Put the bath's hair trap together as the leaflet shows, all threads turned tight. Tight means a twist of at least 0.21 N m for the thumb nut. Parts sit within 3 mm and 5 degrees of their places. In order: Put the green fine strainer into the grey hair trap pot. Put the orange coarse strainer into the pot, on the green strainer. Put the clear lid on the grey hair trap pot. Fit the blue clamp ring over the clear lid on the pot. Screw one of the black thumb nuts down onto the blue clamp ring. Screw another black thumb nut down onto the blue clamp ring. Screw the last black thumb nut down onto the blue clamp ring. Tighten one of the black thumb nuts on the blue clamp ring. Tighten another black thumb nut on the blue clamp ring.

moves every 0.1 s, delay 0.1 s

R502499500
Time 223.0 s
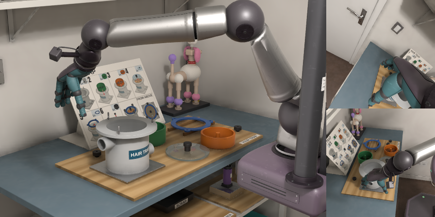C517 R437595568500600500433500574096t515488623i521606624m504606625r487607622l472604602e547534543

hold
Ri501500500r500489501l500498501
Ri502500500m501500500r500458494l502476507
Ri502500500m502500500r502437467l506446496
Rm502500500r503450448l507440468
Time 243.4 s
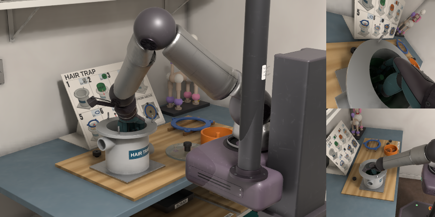C517 R470646629500600500516500599026t515527624i524568625m506567625r490540566l479539559e495538538

R501471500
R502459500
R502449500
R504445501500501500500
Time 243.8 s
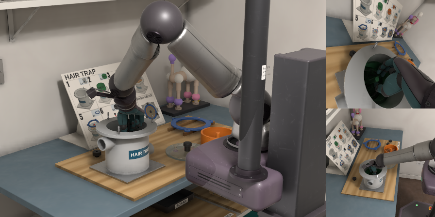C517 R470635629500600500516500599026t515527624i524568625m506567625r490540566l479539559e501532537

R511449507500503500500
R521456514500506500500
R534466523500511500500
R545474531500515500500
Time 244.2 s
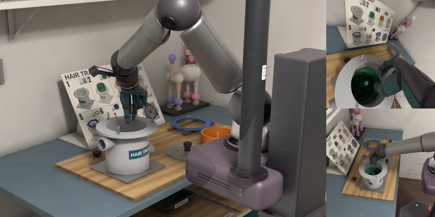C517 R475620633500600500521500598026t515527624i524568625m506567625r490540566l479539559e509525537

R553482536500518500500
R556488539500519500500
R557497539500519500500
R557506538500520500500
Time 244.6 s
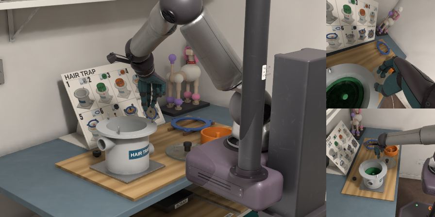C517 R491615645500600500540500592026t515527624i524568625m506567625r490540566l479539559e509524543

R556516537500520499500
R555523537500520499500
R555528537500519500500
R555529537500519500500
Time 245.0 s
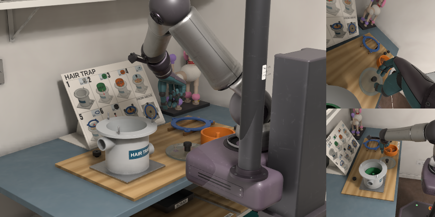C517 R509621656500600500559500581026t515527624i524568625m506567625r490540566l479539559e501527555

R555530537500519500500
R555530537500520500500
R555530537501520500500
R555529537501520500500
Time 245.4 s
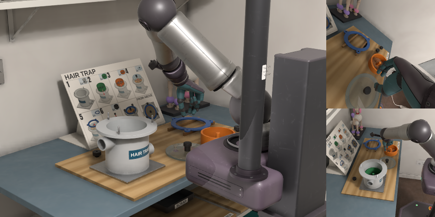C517 R526631669500600500575500566026t515527624i524568625m506567625r490540566l479539559e495534573

R555529536501519500500
R554529536500519500500
R550530533500518500500
R545529530500516500500
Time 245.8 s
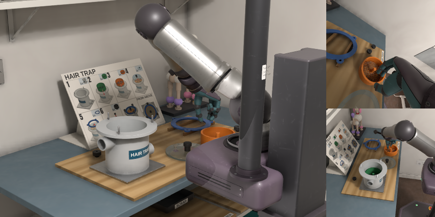C517 R542641680500600500587500549026t515527624i524568625m506567625r490540566l479539559e493543593

R533525521500512500500
R521519513
R511512506
R505506502501501500500
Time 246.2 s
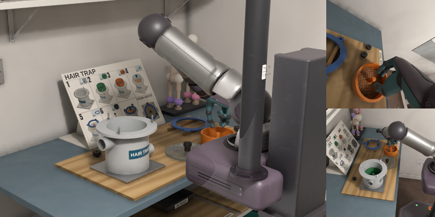C517 R551648686500600499592500539026t515527624i524568625m506567625r490540566l479539559e494549604

hold
hold
hold
R501503500t500496500i500504500m500504500
R500507500
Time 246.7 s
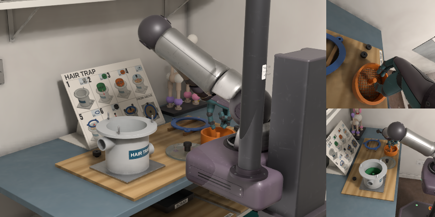C517 R551648686500600500592500539026t515527624i524568625m506567625r490540566l479539559e494550605

R500515500
R500521500
R500523499
R501521499
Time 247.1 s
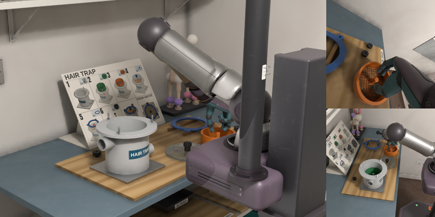C517 R551653686500600500592500539033t515523624i524572625m506571625r490540566l479539559e493554607

R501515499
R501510500
hold
hold
